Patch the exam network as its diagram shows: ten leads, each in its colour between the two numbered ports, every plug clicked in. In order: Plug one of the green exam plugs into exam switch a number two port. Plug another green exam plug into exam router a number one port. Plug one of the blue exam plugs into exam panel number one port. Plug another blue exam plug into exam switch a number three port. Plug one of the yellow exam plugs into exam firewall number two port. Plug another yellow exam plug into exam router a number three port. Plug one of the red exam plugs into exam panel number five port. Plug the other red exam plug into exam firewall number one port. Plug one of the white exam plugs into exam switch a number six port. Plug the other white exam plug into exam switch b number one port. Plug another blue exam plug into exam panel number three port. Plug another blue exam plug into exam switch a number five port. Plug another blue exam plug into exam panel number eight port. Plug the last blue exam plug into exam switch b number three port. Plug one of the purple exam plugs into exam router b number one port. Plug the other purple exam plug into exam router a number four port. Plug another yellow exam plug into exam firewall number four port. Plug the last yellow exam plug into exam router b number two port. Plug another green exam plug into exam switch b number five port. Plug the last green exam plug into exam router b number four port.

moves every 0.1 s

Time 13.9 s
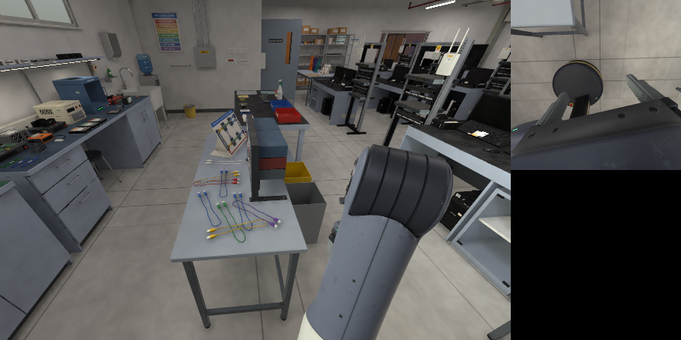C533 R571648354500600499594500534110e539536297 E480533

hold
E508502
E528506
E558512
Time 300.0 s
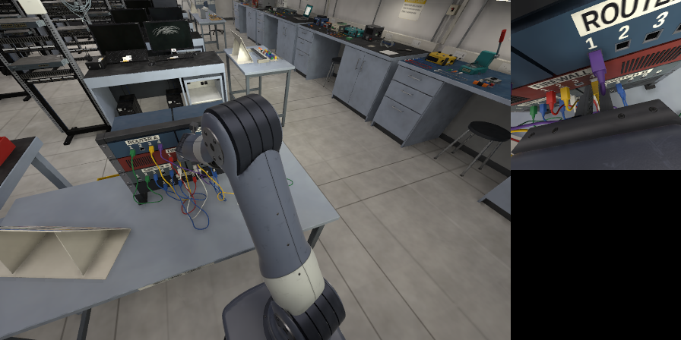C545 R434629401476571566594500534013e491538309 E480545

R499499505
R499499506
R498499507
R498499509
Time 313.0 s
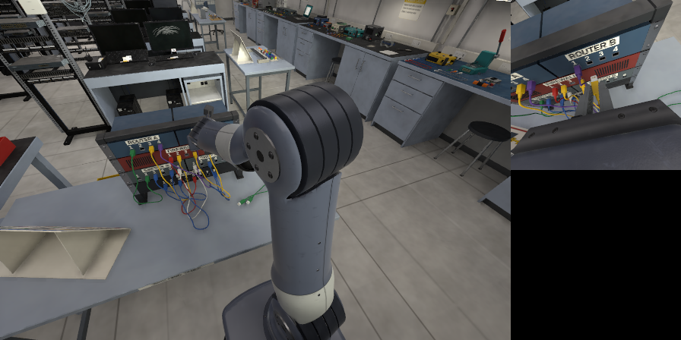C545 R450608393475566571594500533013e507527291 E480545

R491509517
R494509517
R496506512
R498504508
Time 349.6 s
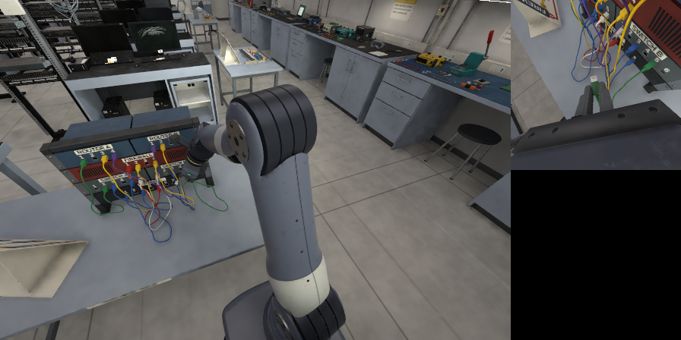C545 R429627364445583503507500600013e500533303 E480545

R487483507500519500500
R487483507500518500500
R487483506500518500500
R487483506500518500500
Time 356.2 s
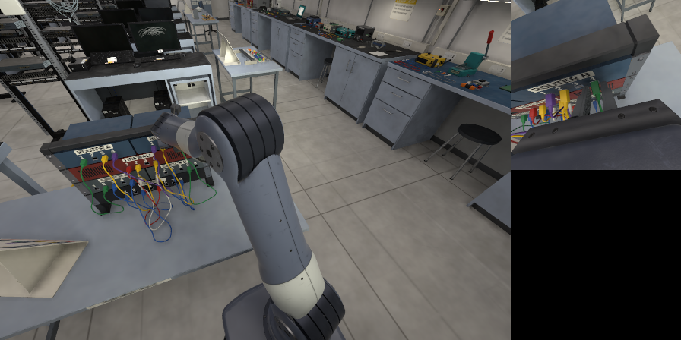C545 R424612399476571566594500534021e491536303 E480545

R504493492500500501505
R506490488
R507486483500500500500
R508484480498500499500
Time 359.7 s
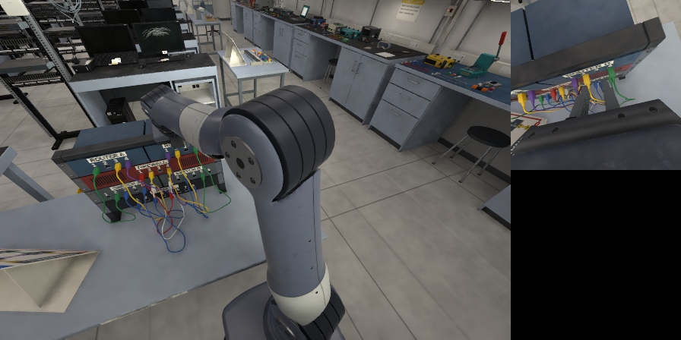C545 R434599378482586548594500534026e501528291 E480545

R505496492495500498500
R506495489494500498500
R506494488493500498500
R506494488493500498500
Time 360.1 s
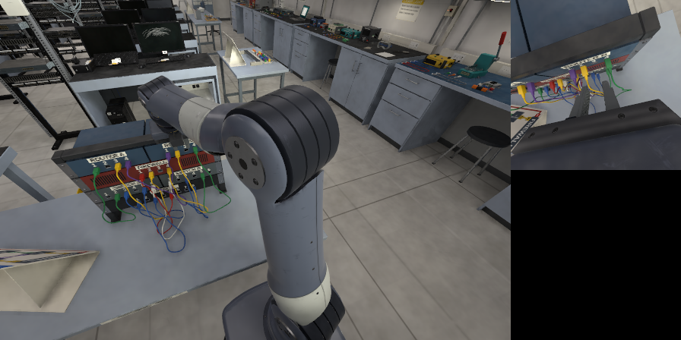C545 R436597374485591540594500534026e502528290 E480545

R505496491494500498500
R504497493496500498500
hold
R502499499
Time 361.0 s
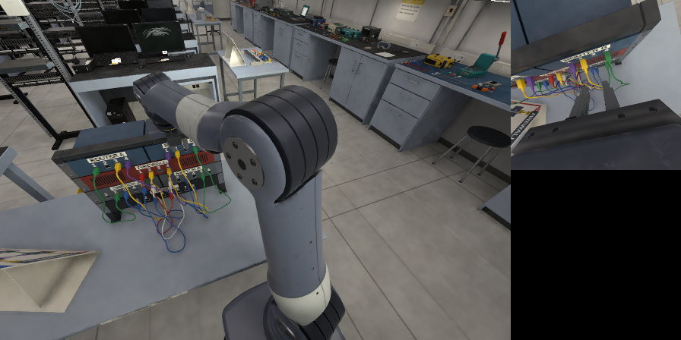C545 R435596371487593536594500534026e501528290 E480545

R474499490
R464500486
R458500484
R456499484
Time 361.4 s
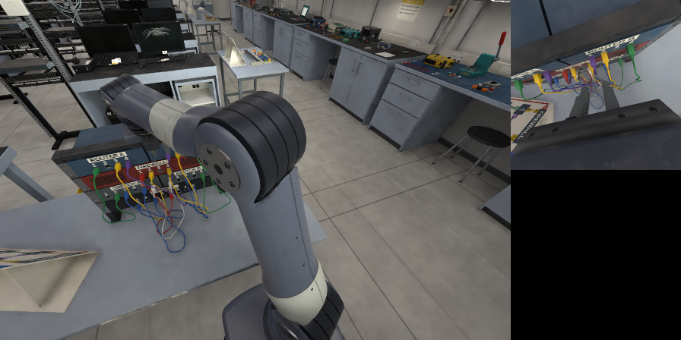C545 R420596365488593536594499534026e493531292 E480545

R454499483
R456500483499500501500
R455500483
R455499484
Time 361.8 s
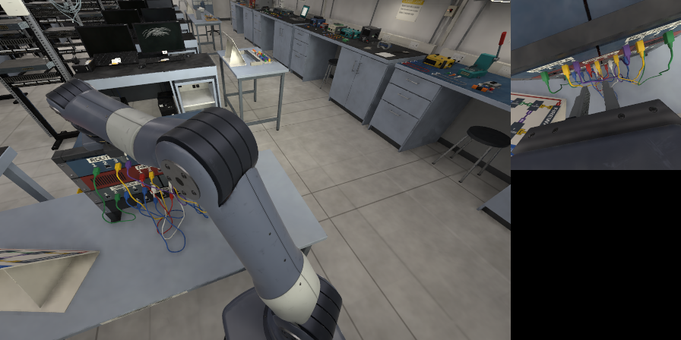C545 R400596358487593535594500534026e480537294 E480545

R456499484
R462500485
R468500487
R478499491
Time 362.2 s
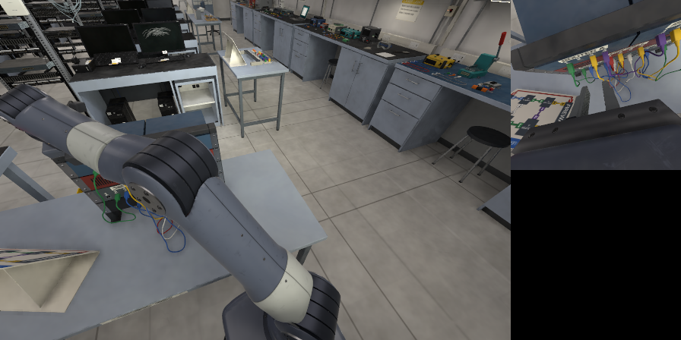C545 R382596352487593535594500534026e467547296 E480545

R487499494
R495499497
hold
hold
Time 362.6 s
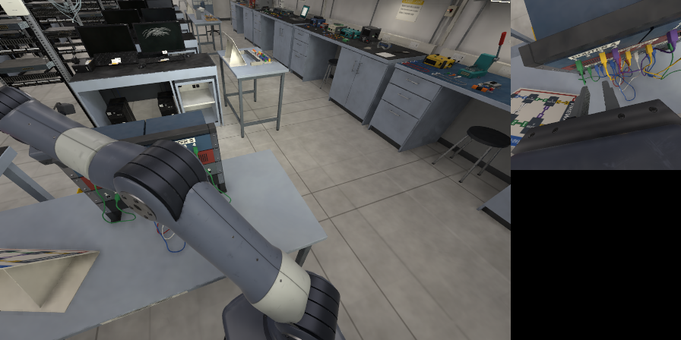C545 R378596350487593535594500534026e463550296 E480545

hold
R503499496
R504499491
R507498483
R510498476
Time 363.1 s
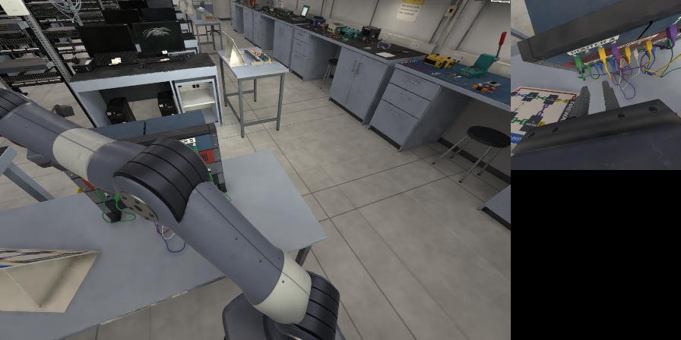C545 R380596346487593535594500534026e466547293 E480545

R512499469
R514499465500499500534
R514499465
R514499466
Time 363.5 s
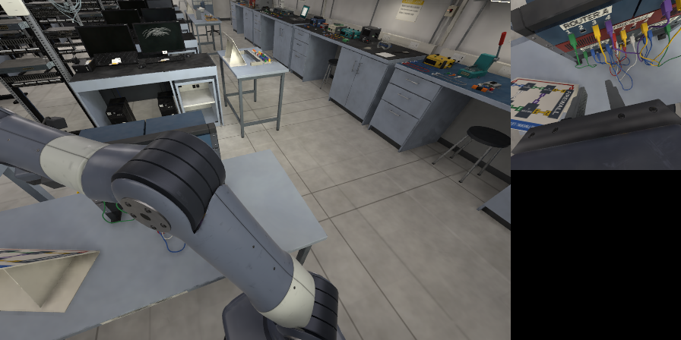C545 R385596332487593535594500535041e474539286 E480545

R512499469
R510499474
R508499481
R505499489
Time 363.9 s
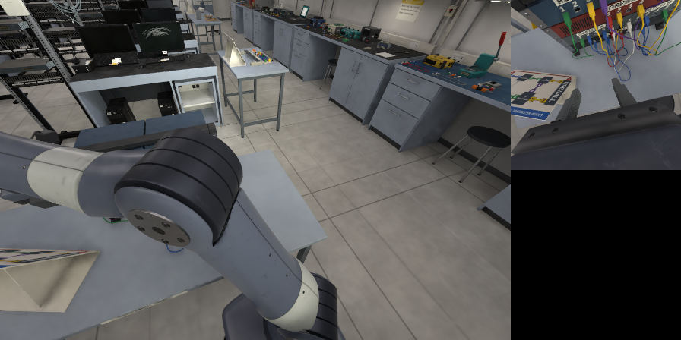C545 R389596321487593535594500535060e479535280 E480545

R503499495
hold
R501500500
hold
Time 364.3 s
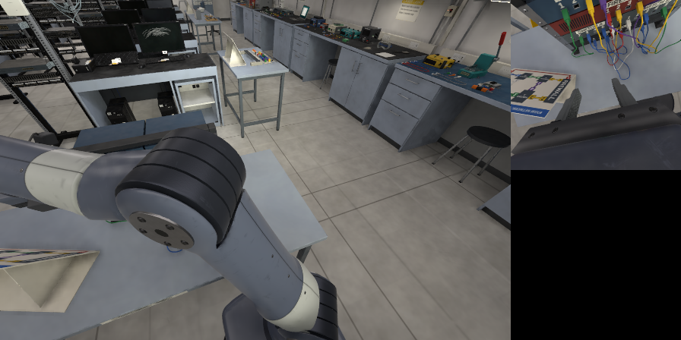C545 R389596320487593535594500535060e480534280 E480545

hold
hold
hold
hold
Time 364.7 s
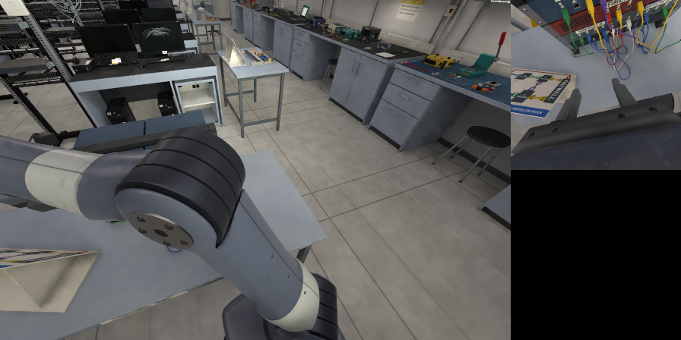C545 R389596320487593535594500535060e479534280 E480545

hold
hold
hold
hold
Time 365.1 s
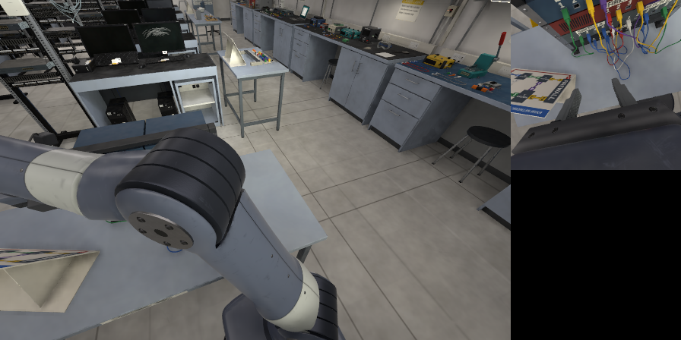C545 R389596320487593535594500535060e479534280 E480545

done
